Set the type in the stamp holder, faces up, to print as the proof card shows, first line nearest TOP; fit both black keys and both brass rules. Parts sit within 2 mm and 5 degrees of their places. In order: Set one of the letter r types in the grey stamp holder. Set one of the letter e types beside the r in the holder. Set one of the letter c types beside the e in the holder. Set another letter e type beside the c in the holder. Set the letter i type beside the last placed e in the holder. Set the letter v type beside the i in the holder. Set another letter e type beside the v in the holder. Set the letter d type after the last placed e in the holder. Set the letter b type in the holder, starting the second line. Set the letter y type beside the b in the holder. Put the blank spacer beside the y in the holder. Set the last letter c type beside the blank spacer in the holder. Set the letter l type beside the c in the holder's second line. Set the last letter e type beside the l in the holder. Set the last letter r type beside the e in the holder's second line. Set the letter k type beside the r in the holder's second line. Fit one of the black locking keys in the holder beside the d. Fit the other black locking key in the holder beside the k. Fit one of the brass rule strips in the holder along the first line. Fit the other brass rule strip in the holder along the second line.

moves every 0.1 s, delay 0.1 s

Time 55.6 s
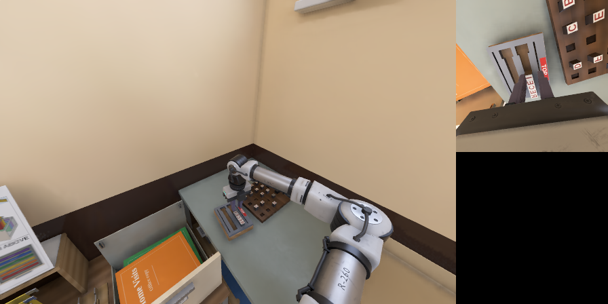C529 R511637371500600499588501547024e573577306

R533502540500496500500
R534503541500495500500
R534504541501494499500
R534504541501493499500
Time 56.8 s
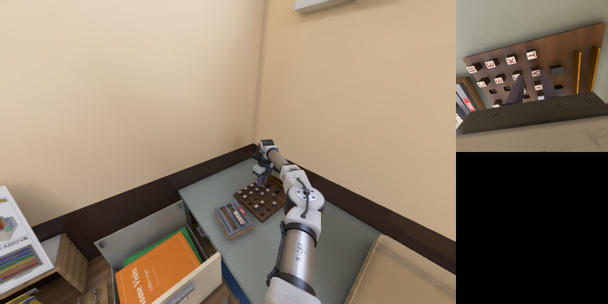C529 R546643415500600500579500561032e550583325

R501500501500500500500
hold
hold
hold
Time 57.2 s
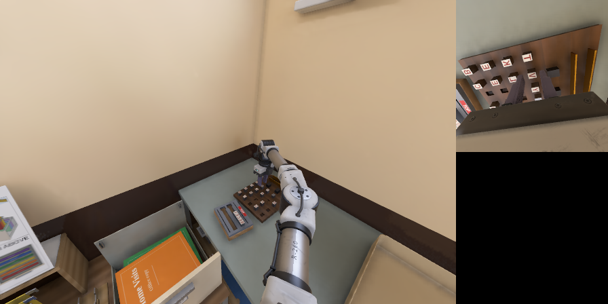C529 R547643416500600500579500561032e549583325

hold
R499505500
R499510500
R500512500
R500511500
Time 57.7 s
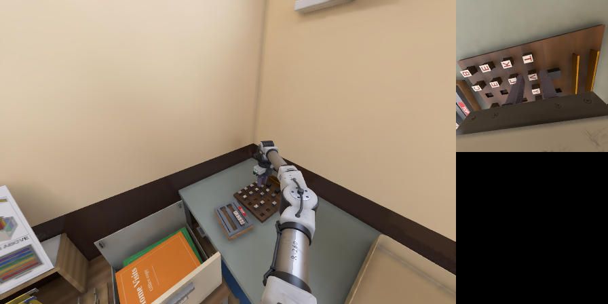C529 R546645416500600500579500561032e549584325

R500508500
R500505500
hold
hold
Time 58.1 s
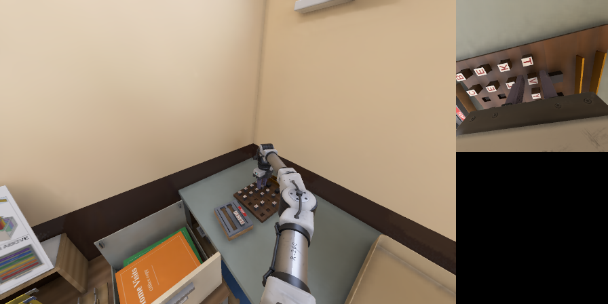C529 R546648416500600500579500561032e549585325

R500499500500500500468
hold
hold
hold
hold
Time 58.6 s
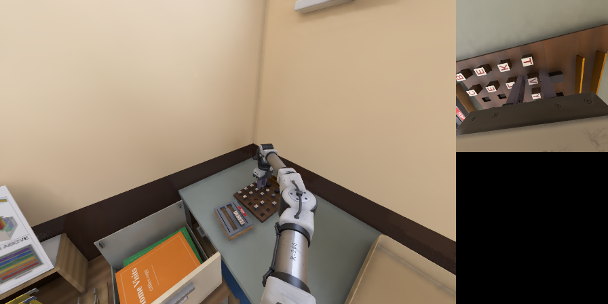C529 R546648416500600500579500561018e549585325

hold
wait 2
R500494500
R500486500
R498475498
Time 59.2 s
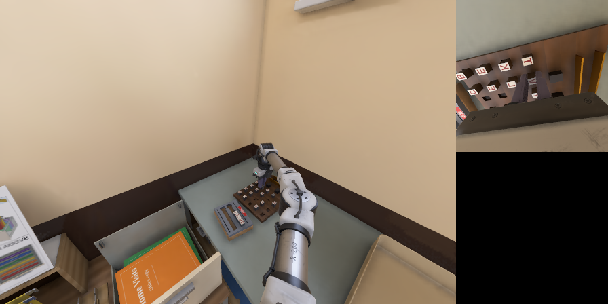C529 R546647416500600500579500561017e549585325

R494470494
R483473483500501500500
R472482470500503500500
R466491462499504500500
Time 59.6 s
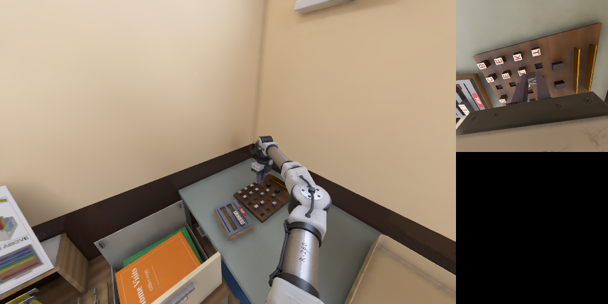C529 R540635409501600501580499560017e558578320

R464497460499506501500e526500481
R462501460499507501500
R462502460499506501500
R462501460499506501500
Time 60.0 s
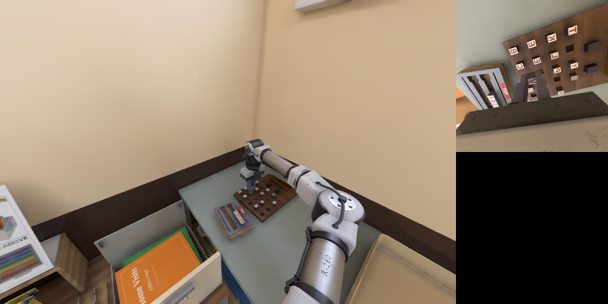C529 R524634392500600500585500553017e567577312

R463501460499506501500
R466503463
R469504468499502501500
R475505474
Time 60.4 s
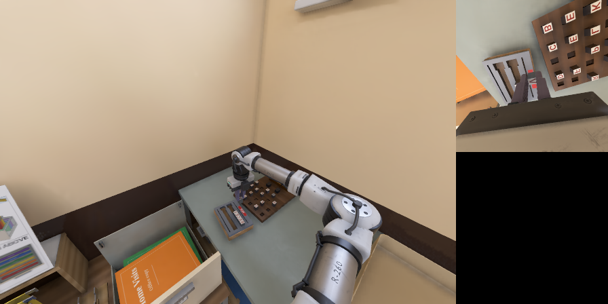C529 R510635376500600499588500548017e571576309

R482505481
R490503490
hold
hold
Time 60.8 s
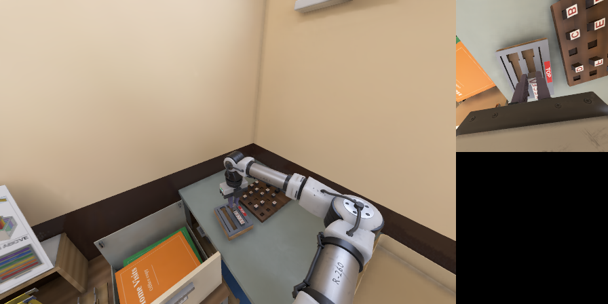C529 R505636371499600499588501547017e571576308

hold
R500502500
R500504500
R500505500
R500506500
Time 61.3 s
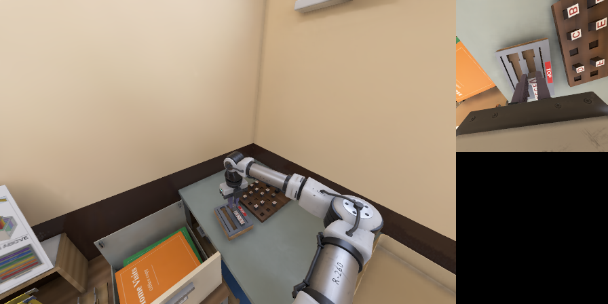C529 R505637371499600499588501547017e571577309

R500506500
R500506500
R500506500
R500506500
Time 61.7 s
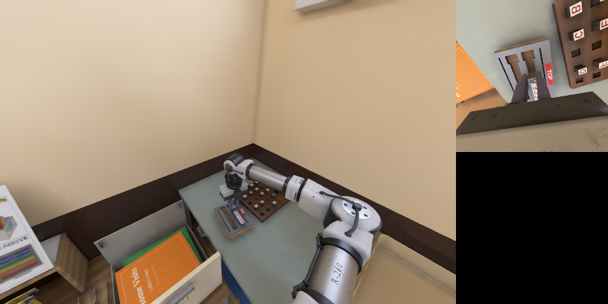C529 R505640371499600499588501547017e571578309

R500505500
R501505499
R501505498
R501505497
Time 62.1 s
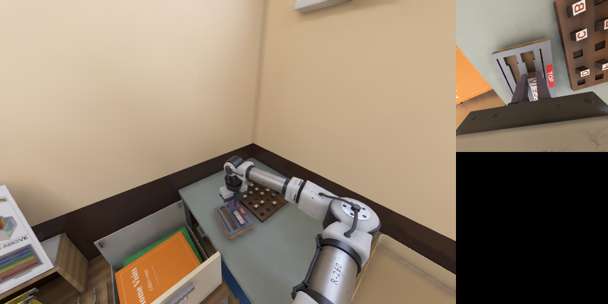C529 R505642371499600499588501547017e571579309

R501505498
R501504499500500499510
R500503499500500499507
R500501499
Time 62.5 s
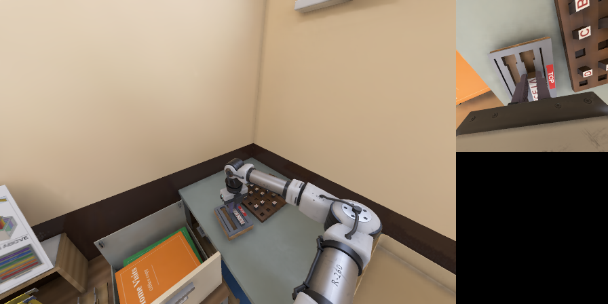C529 R506644370500600499588501547017e572580308

hold
hold
hold
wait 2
R500493501
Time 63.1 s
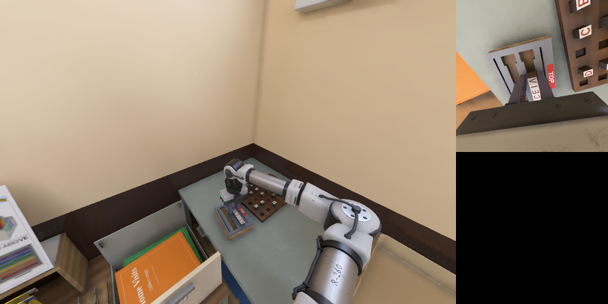C529 R506644370500600499588500547024e572580308

R501487502
R505482507
R511482515500499500508
R520489527500496500500
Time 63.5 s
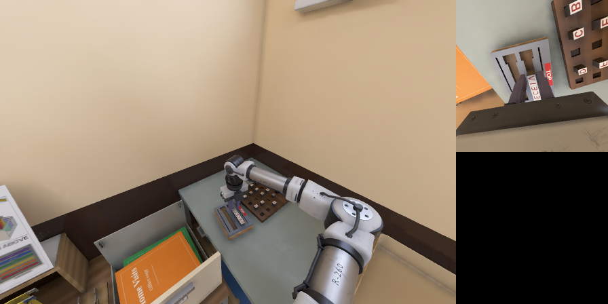C529 R507638372500600499588500547024e571577308

R527498537500494500500
R531505542501492500500
R531507542501491500500
R528508539501492499500
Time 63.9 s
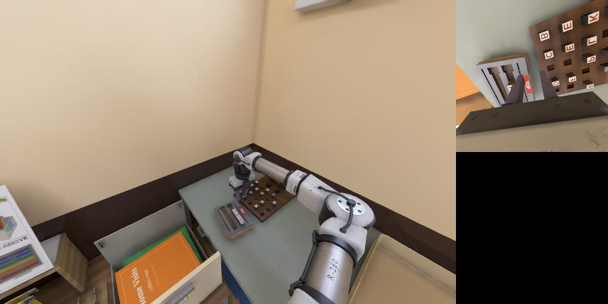C529 R517637386500600499584501554032e569577311

R525509534501495499500
R519510527
R514510519
R507506510
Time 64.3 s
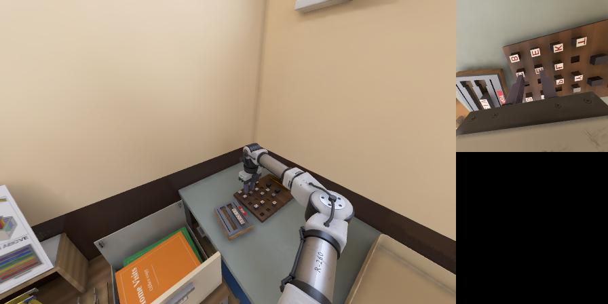C529 R527641400500600500580500561032e562580316

hold
hold
R500500500
R500501500
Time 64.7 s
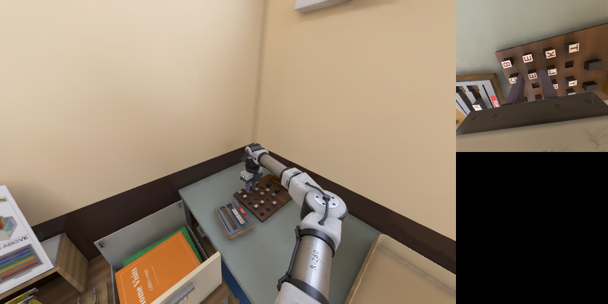C529 R529642403500600500580500561032e561581318

R500506500500499500500
R500511500
R500512500
R500510500
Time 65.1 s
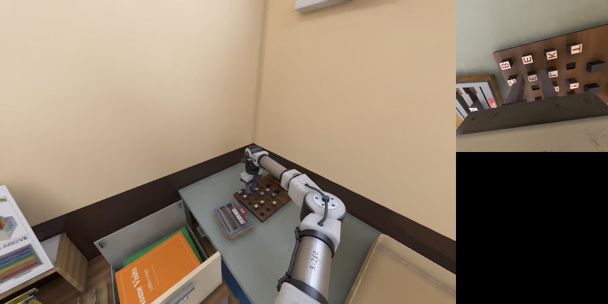C529 R529646403500600500579500561032e561583318

R500507500
R500504500
R500502500
hold
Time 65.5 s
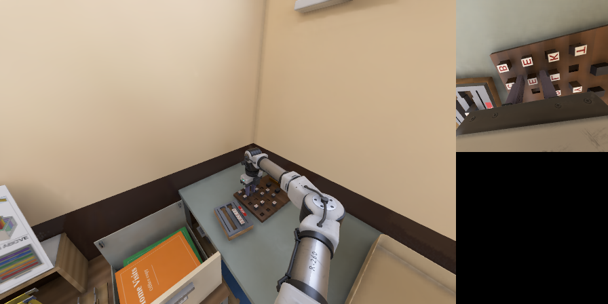C529 R529648403500600500579500561032e561584318

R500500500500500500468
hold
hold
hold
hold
